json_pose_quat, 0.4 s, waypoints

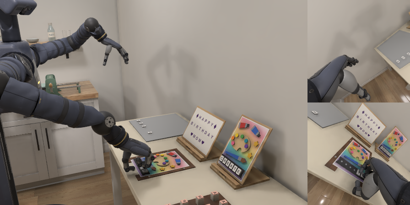R 441 -476 7, 1 0 -100, 100 3 1, 13, tips 17 27 106, 17 67 108, 7 44 73, -10 40 63, -21 39 58. L 498 168 280, 0 0 -100, -100 0 0, 96, tips 15 12 123, 21 -106 124, 4 -106 125, -13 -107 122, -28 -104 102. Camera 254 -1282 495, 28 91 -29, 95 -30 -4
{"right": {"position": [0.441, -0.476, 0.007], "rotation": [0.002, 0.698, 0.716, 0.003], "gripper": 0.013, "thumb": [0.017, 0.027, 0.106], "index": [0.017, 0.067, 0.108], "middle": [0.007, 0.044, 0.073], "ring": [-0.010, 0.040, 0.063], "little": [-0.021, 0.039, 0.058]}, "left": {"position": [0.498, 0.168, 0.280], "rotation": [0.000, 0.707, -0.707, 0.000], "gripper": 0.096, "thumb": [0.015, 0.012, 0.123], "index": [0.021, -0.106, 0.124], "middle": [0.004, -0.106, 0.125], "ring": [-0.013, -0.107, 0.122], "little": [-0.028, -0.104, 0.102]}}

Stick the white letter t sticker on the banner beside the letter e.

{"right": {"position": [0.441, -0.476, 0.003], "rotation": [0.000, 0.698, 0.716, 0.001], "gripper": 0.014, "middle": [0.007, 0.044, 0.074], "ring": [-0.010, 0.040, 0.066], "little": [-0.021, 0.039, 0.059]}}
